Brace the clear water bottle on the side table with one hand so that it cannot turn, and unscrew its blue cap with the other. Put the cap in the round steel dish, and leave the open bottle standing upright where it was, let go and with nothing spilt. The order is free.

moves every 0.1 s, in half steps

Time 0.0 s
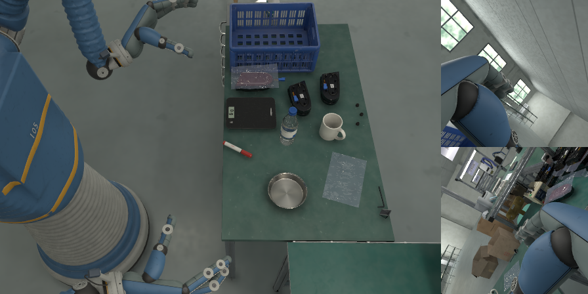C559 R480752327554510584581522445154t526483696i537667699m507668700r478668694e337691238 L469704486600505497495540409154t526517696i537333699m507332700r478331694e382622490

R496494502 L496498502
hold
Li501500500m501500500r500517502
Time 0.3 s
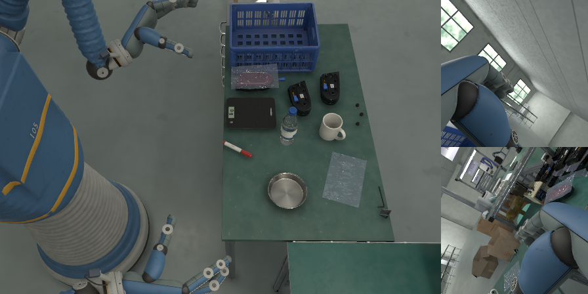C559 R480752327554509584581522445154t526483696i537667699m507668700r478668694e337691238 L469704486600505497495540409154t526517696i537333699m507332700r478332694e382622490

Li503500500m502500500r500566490
Li504500500m503500500r502594454
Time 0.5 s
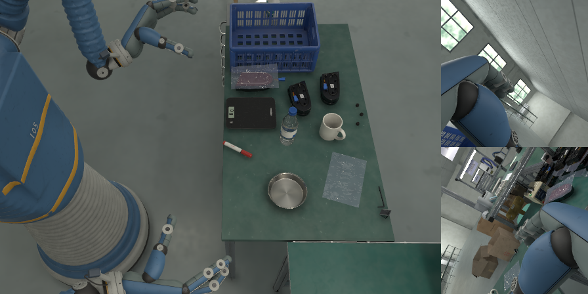C559 R480752327554509584581522445154t526483696i537667699m507668700r478668694e337691239 L469704486600505497495540409154t526517696i539333699m508332700r478376692e382622490

Lm503500500r504581417
Li502499500r504539425
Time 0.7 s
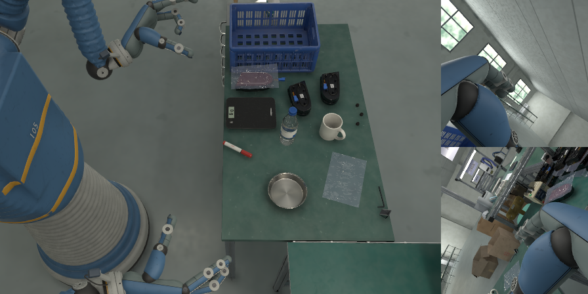C559 R480752327554509584581522445154t526483696i537667699m507668700r478668694e337691239 L469704486600505497495540409154t526517696i541333699m510332700r481434631e382622490

hold
Lr500500488
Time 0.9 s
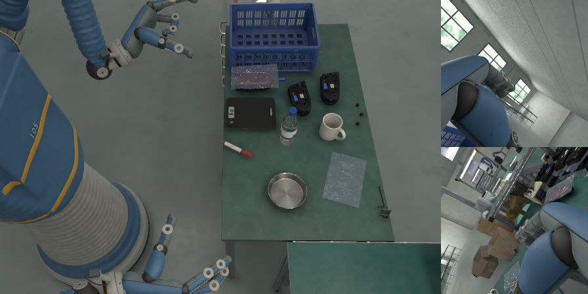C559 R480752327554509584581522445154t526483696i537667699m507668700r478668694e337691239 L469704486600505497495540409154t526518696i542332698m511332700r482436608e382622490

Lr500500497
R496500501 L498500502
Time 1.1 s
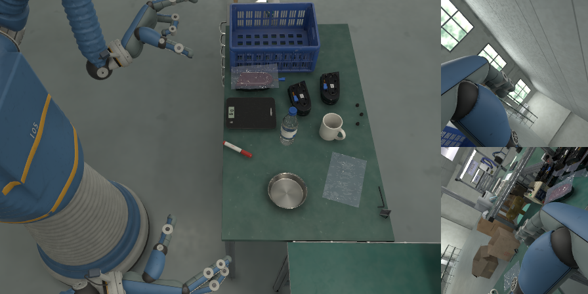C559 R480752327554509584581522445154t526483696i537667699m507668700r478668694e337691239 L469704486600505497495540409154t526518696i542332698m511332700r482436607e382622490

R496508501e508512503 L498508502e506516497
R496520501e508524503 L498522502e506528497
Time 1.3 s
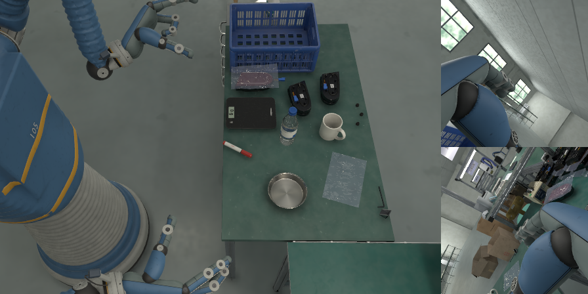C559 R480753327554510584581522445154t526483696i537667699m507668700r478668694e337691238 L469705486600505497495540409154t526518696i542332698m511332700r482436607e382623490

R496534502e508538503 L496536502e504544498
R496546502e508550503 L497548504e508556497
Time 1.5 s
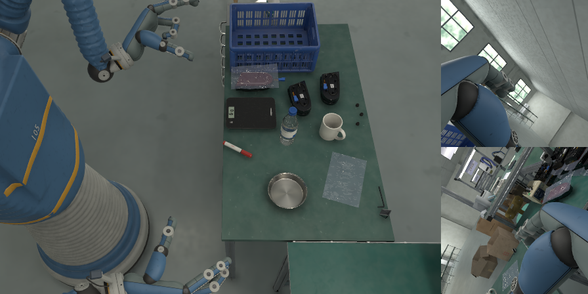C559 R480756327554510584581522445154t526483696i537667699m507668700r478668694e337694239 L469708486600506497495540409154t526518696i542332698m511332700r482436607e382625490

R496558502e512558502 L497560504e513566494
R496560502e512562502 L498562502e515568494
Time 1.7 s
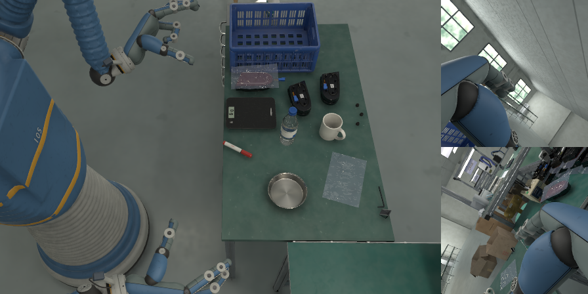C559 R480761327554510584581522445154t526483696i537667699m507668700r478668694e337698239 L469714487600506497495540409154t526518696i542332698m511332700r482436607e383630490

R496556502e510560501 L498560502e511566495
R496552501e508556501 L498554502e507562495
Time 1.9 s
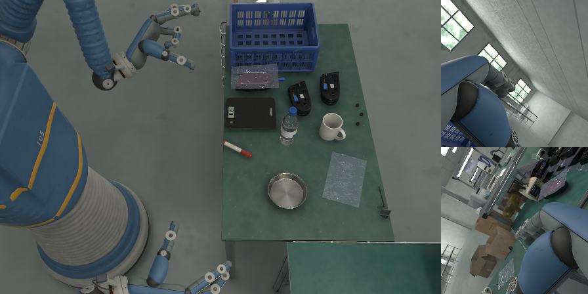C559 R480767327554509584581522445154t526483696i537667699m507668700r478668694e337703239 L469719486600505497495540409154t526518696i542332698m511332700r482436607e384635489

R496550501e508554503 L496554502e506560497
R496550502e510554503 L496554502e506560497
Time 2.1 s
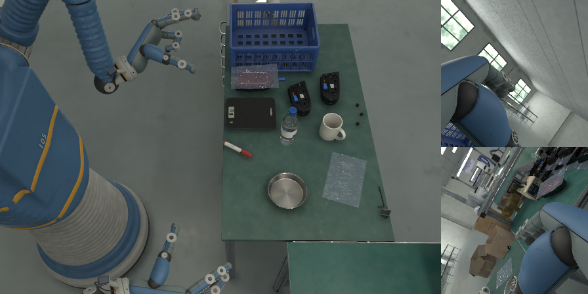C559 R479771327554509584581522445154t526483696i537667699m507668700r478668694e337708238 L469723486600505497496540409154t526518696i542332698m511332700r482436607e384640489

R496550502e508552503 L496552502e504558498
R496550502e508552503 L498552502e504558498
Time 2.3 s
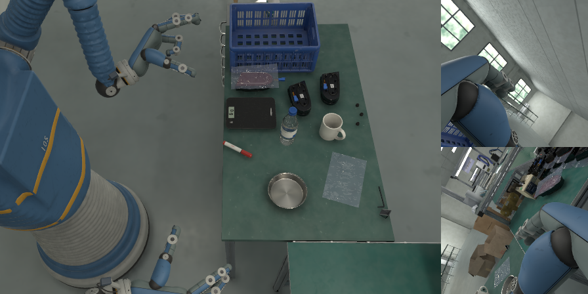C559 R480776327554509584581522445154t526483696i537667699m507668700r478668694e337712238 L469728486600505497496540409154t526518696i542332698m511332700r482436607e384644489

R496550501e508554503 L498552502e504558498
R496548501e508554503 L496552502e502558498
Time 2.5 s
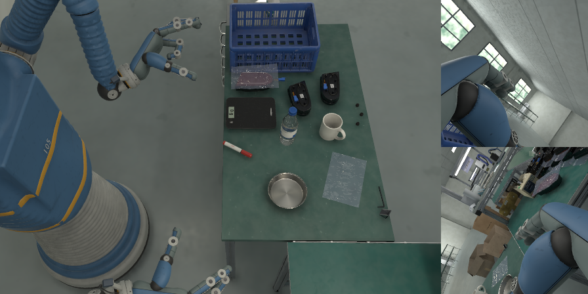C559 R479780327554509584581522445154t526483696i537667699m507668700r478668694e337717239 L469732486600505497496540409154t526518696i542332698m511332700r482436607e384649489

R498552502e508556503 L496554502e504560498
R498550502e508556503 L496552502e504560498
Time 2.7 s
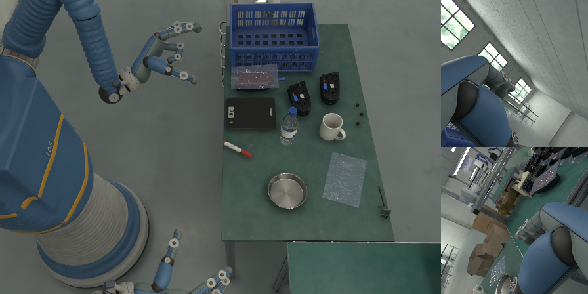C559 R480784327554509584581522445154t526483696i537667699m507668700r478668694e337721239 L469737486600505497496540409154t526518696i542332698m511332700r482436607e384653489

R496550502e508554503 L498552502e504558498
R496550501e508554503 L498552502e504558498
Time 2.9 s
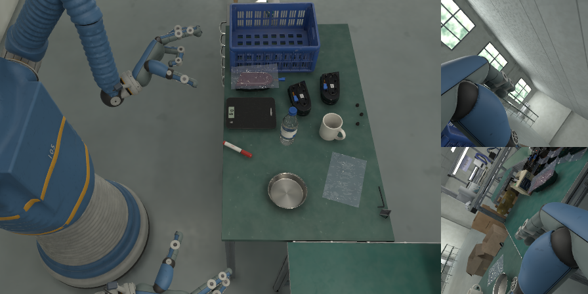C559 R480789327554509584581522445154t526483696i537667699m507668700r478668694e337726239 L469741486600505497496540409154t526518696i542332698m511332700r482436607e384658489

R496550501e508554503 L498552502e504558498
R496550502e508554503 L496552502e504558498
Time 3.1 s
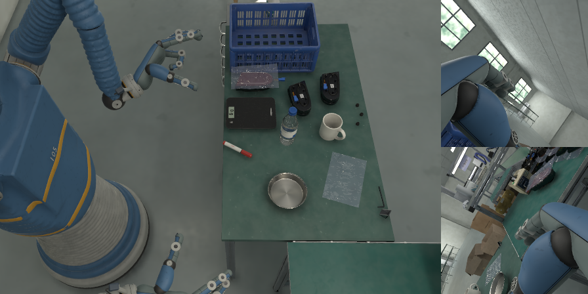C559 R479793327554509584581522445154t526483696i537667699m507668700r478668694e337730239 L469746486600505497496540409154t526518696i542332698m511332700r482436607e384662489

R498546502e506552503 L496548502e500556498
R496538502e502548502 L496540502e492550501
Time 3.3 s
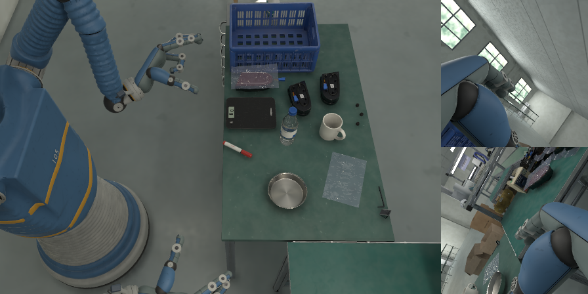C559 R480798327554509584581522445154t526483696i537667699m507668700r478668694e337735239 L469750486600505497496541409154t526518696i542332698m511332700r482436607e384667489

R496524501e502536502 L498528502e492538501
R496510501e502520502
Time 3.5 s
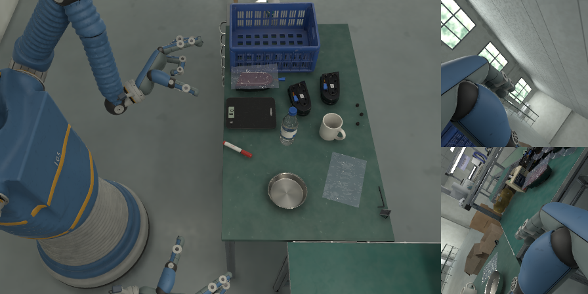C559 R479800327554509584581522445154t526483696i537667699m507668700r478668694e337738238 L469752486600505497496541409154t526518696i542332698m511332700r482436607e383670489

hold
R498498502
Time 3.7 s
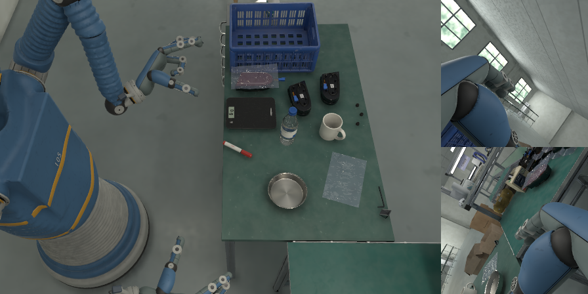C559 R479800327554509584581522445154t526483696i537667699m507668700r478668694e337739238 L469752486600505497496540409154t526518696i542332698m511332700r482436607e382671490

hold
hold
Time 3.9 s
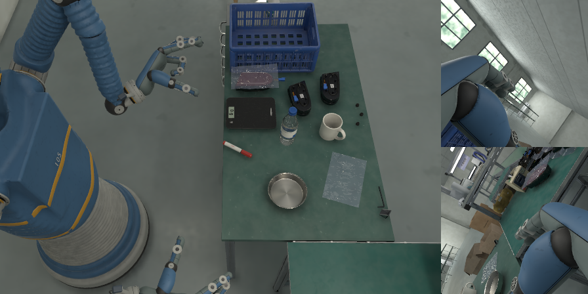C559 R480800327554509584581522445154t526483696i537667699m507668700r478668694e337739239 L469752486600505497495540409154t526518696i542332698m511332700r482436607e382671490

hold
R499494504t500501500i500499500m500499500r500499500 L498500502t500499500i500504501m500501500
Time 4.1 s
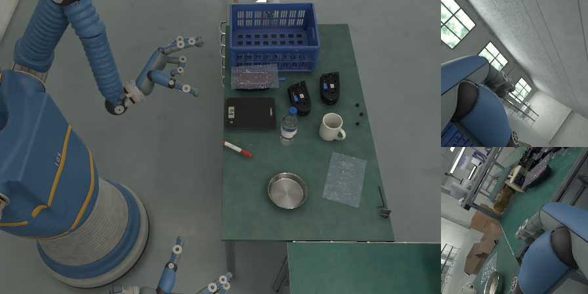C559 R480801327554509584581522445154t526483696i537667699m507668700r478668694e337739239 L469753486600505497495540409154t526518696i542332698m511332700r482436607e382671490

R506496515t500509502i500491501m500491500r500491500 L512502502500506502500t500491502i500512501m500509500e499498478
R516496534498500498500t500511502i500488501m500488500r500488500 L529504502502512502500t500487502i500514501m500512500e493494463
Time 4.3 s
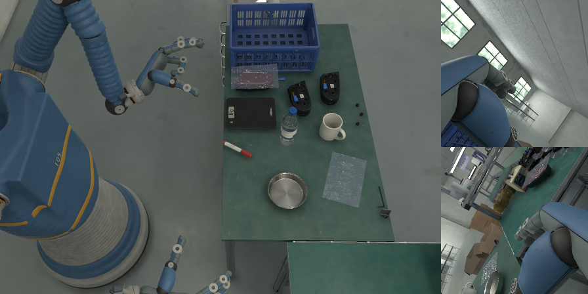C559 R480800328554509584581522445148t527488698i537661700m507663700r478663694e338739239 L470753486600506496494541409149t526514697i542341700m511337700r482436607e382671489

R532498558t500516501i500486501m500488500r500488500 L551504504505520505500t500486502i500512500m500512500e490492471
R543502581496500499500t500512500i500488500m500488500r500488500 L567506502507526509500i500511500m500512500
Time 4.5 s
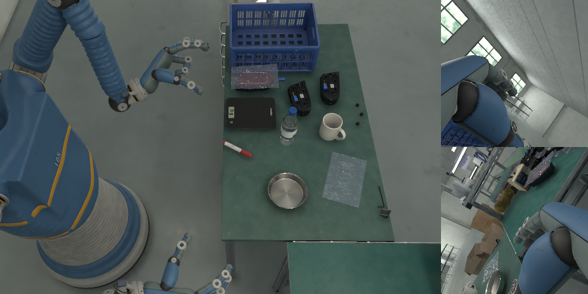C559 R483801332554510584581521445130t527497698i537652700m507655700r478656694e344735241 L475754486599507490488542410132t526505698i541349700m511345700r482436607e381670486

R553504602494498497500t500510500i500488500m500488500r500488500 L581506504509532511500i500511500m500512500
R561504615t500511500i500489500m500488500r500488500 L589508503510538515500i500511500m500512500e495496555
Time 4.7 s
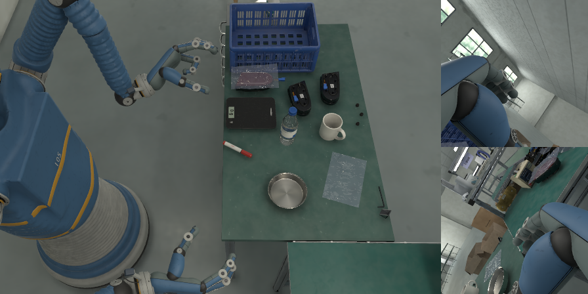C559 R488801341554510584582519445117t527503698i537645700m507647700r478647694e354731246 L482754485598510480478544413120t527501700i541356700m511353699r482436607e380669487

R564506623494498497500t500510500i500495500m500489500r500489500 L591508503512540517500t500498498i500511500m500512500e493496569
R566504625494500497500t500503500i500495500m500495500r500495500 L593506500512542519500t500493499i500511500m500512500e491496572
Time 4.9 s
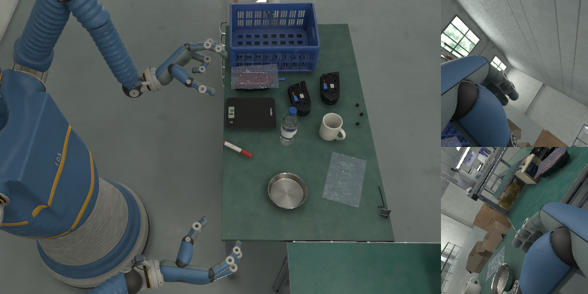C559 R493802350553511584582518446105t527510698i537641700m507640700r478641694e367727253 L490756484594515469466545417113t527500699i541363700m511360700r482436607e380669493

R566504625494500497500t500502500m500496500r500496500 L591504501513542521500t500491499i500512500m500512500e488496564
R566502625494500497500t500501500i500498500m500499500r500499500 L591502501513540523500t500490500i500512500m500512500
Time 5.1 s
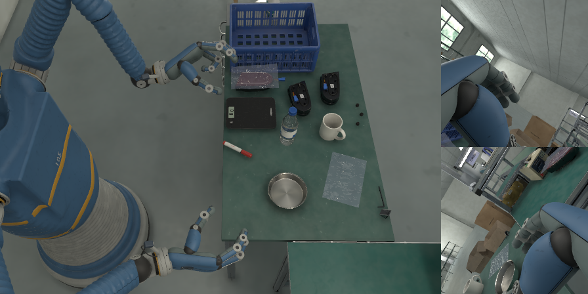C559 R499802360553512584582516446103t527510698i537638700m507639700r478639694e378724262 L498757483588521458453546424099t527494698i541370700m511368700r482436607e379669499

R566504625494500497500t500510500i500495500m500497500 L591502501513538525500t500489500i500512500m500512500
R568504624494500497500t499500500i500499500m500499500 L591502501515538524500t500488500i500512500m500512500
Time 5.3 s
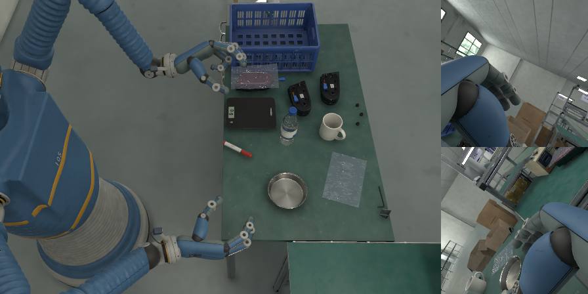C559 R505803370553512584583514446097t527514698i537636700m507638700r478639694e387723271 L505758482581528449442545432085t527487698i541378700m511376700r482436607e378668504

R568504622494500497500t500508500i500494500m500496500 L591502501515536526500t500489500i500511500m500512500
R568502622494500497500t500497500i500502500m500501500 L591502501517532526500t500489500i500505500m500505500
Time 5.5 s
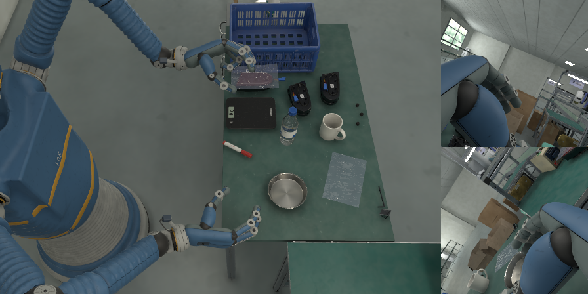C559 R510804380552513584583513446094t526516698i537634700m507636700r478639694e395723280 L513759481573535441431543441071t527480698i541385700m511383700r482436607e377669510

R568500622494500497500m500501500 L591502501518528528500t500489500i500504500m500505500e515522540
R568502622494502497500 L590500497520524528500t500489500m500503500
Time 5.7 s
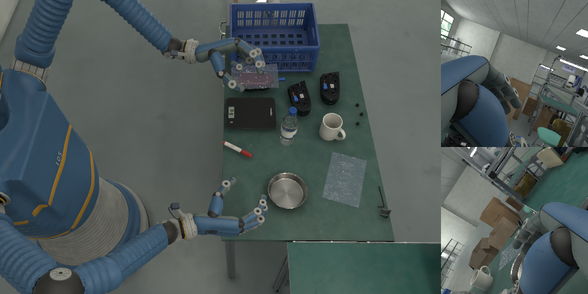C559 R516805390552514584584511446098t527513698i537637700m507638700r478639694e402724289 L520760480564544437423539450062t527474698i541386700m511385700r482436607e377670515

R568502620494502497500 L590500495520520528500t500488500
R568502620494502497500 L592500492522516527500t500497499i500502499m500502499r500500499
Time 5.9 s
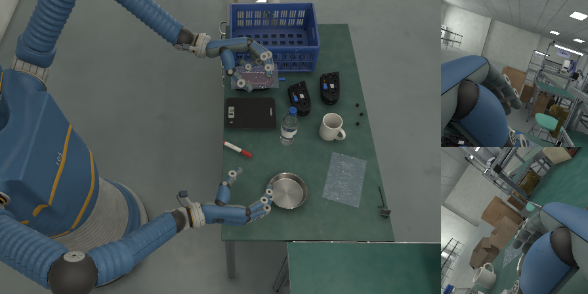C559 R522805400552514584584509446099t526513698i537637700m507638700r478639694e408724299 L527762479555552435416535458054t527467698i541387700m511387700r482436607e379673519

R567502618494502497500 L590500491522512527500t501488498i500507499m500507498r500499496
R567502618494500497500 L589504489524506527500t500499500i500501500m500501500r500499500
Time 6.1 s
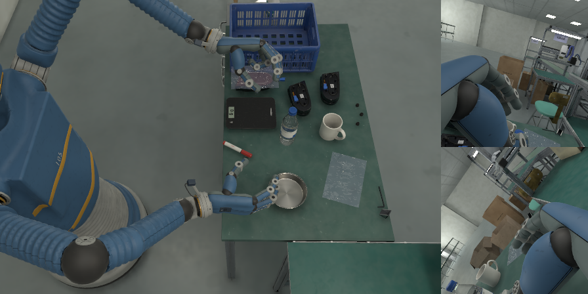C559 R528806410552515584584508446099t526513698i537637700m507638700r478639694e413726308 L534763478547561436412530464046t527463697i541391699m511390698r482435604e381677525

R567504618492500497500 L587508487525500525500t500490499i500503500m500503500r500500498
R569504618493502495500 L585514483527496523500t499502501i500496500m500496501r500501502
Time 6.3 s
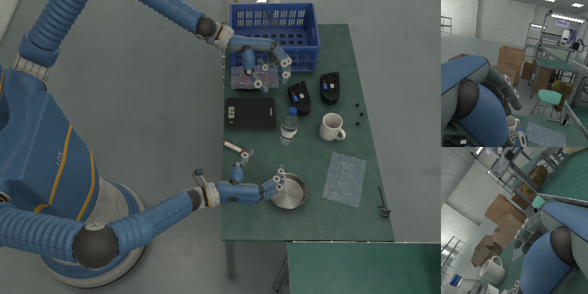C559 R533807420551516584585506447099t526513698i537637700m507638700r478639694e416728318 L541765477540569440409525467044t527460697i541391699m511390699r482435605e385683530

R569508614493502495500 L582522479527494521500
R569512612494502497500 L580528478527492521500r500500502
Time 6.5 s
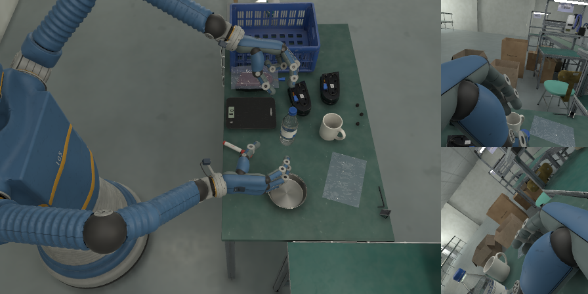C559 R539808430551517584585504447099t526513698i537638700m507638700r478639694e419731328 L548767476535577446407520468049t526462698i541388699m511387699r482436606e390690533

R563512603494502497500 L573532475525492521500
R558510591494504497500 L563532474525494521500e588586432
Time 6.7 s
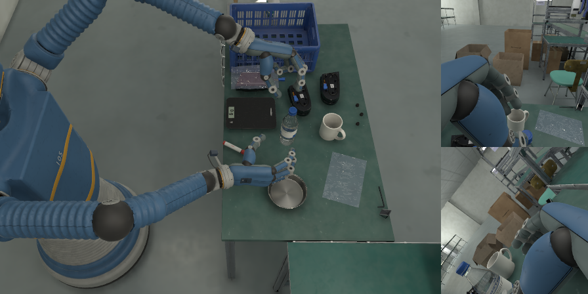C559 R545810439551518584585503448099t526513698i537638700m507638700r478639694e421735337 L554771475530583453407516468050t526463698i541388699m511387699r482435606e396696530

R548508577494504497500 L549530476521494520500e579580427
R540506563 L540526479518494516500
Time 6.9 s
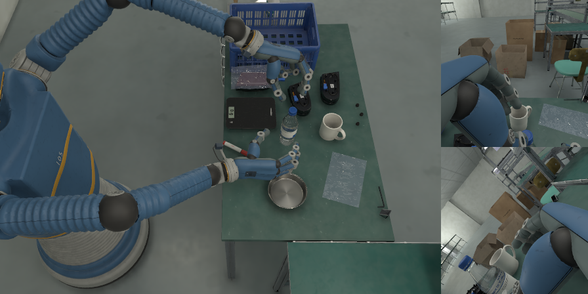C559 R549812446551518584585502448099t527513698i537638700m507638700r478639694e423739345 L558774473525587458406511468050t526463698i541388699m511387699r482435607e402702525

R532502548 L530520482513496510500
R522500533498502498500 L520514483511498507500
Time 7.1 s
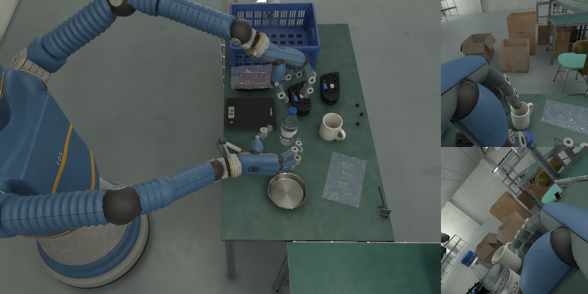C559 R551813451551519584585501448099t526513698i537638700m507638700r478639694e423742350 L560776473521590462406508467050t526463698i541388699m511387699r482435607e406705520

R514496516498502498500 L511508489
L503502492504498501500
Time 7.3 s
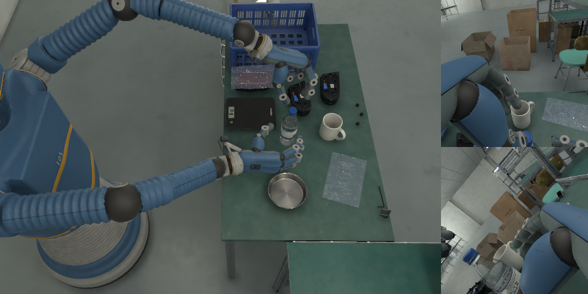C559 R553813452551519584585501448099t527513698i537638700m507638700r478639694e423744353 L561777472520591463406508467050t526463698i541388699m511387699r482435607e408708517

hold
hold
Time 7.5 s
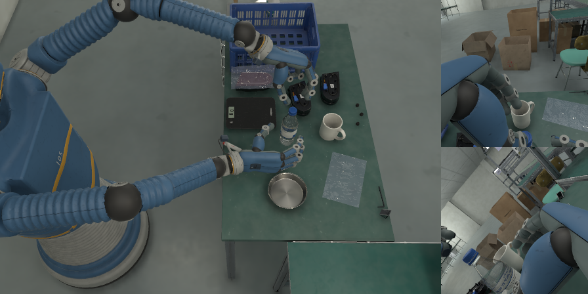C559 R553812452552519583585500447099t527513698i537638700m507638700r478639694e423744353 L561777472520591464406508467050t526463698i541388699m511387699r482435607e409708516

R499496496
hold
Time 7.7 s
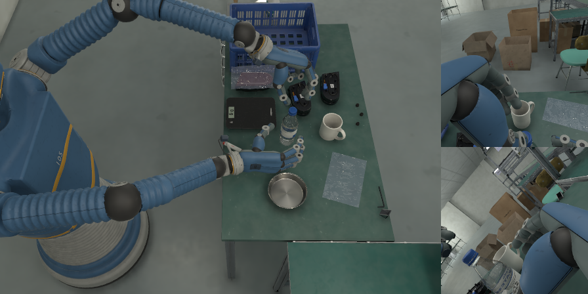C559 R553812452552519583585500447099t527513698i537638700m507638700r478639694e423743354 L561777472520591464406508467050t526463698i541388699m511387699r482435607e409708516

R501500504t500507500i500492500m500492500r500492500 L494500497500504498500t500497500i500499500
R502504516t500510500i500488500m500488500r500488500 L489508493500514498500t501490498i500503500m500504499r500500497
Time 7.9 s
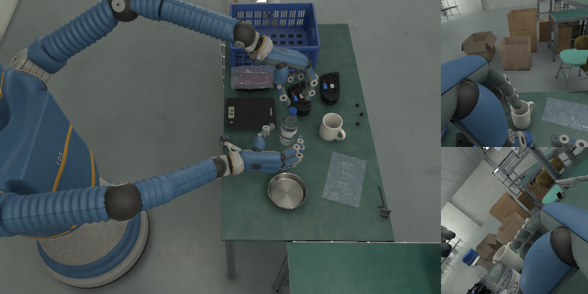C559 R553813452552519583585500447093t527515698i537634700m507634700r478635694e423744354 L561777471520591464406508468049t526462698i541387699m511387699r482435606e409708516

R506508531t500510500i500488500m500488500r500488500 L487520490500524498500t500497500i500499501m500501500r500500499
R514510547t500502500i500499500m500499500r500494500 L486532488500532498500t501491498i500504500m500504499r500500497
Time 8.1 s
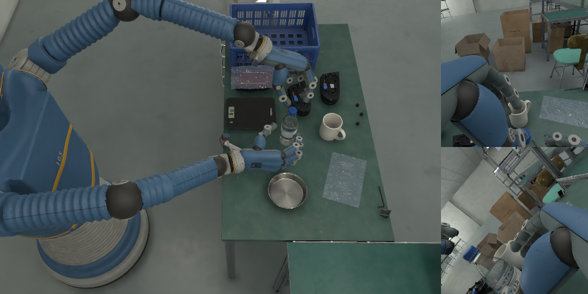C559 R554814455552519583585500447078t527522698i537626700m507626700r478627694e423745356 L560779471518591463404509475043t527457697i541388700m511389699r482435605e409709519

R518508550500502498500t501514498i500493499m500497499r500497500 L488540487500536498500t499504501i500501500m500501501r500500502
R520502546t500502500i500499500m500498500r500499500 L491540489500540498500t500497500i500503500m500502500r500500501
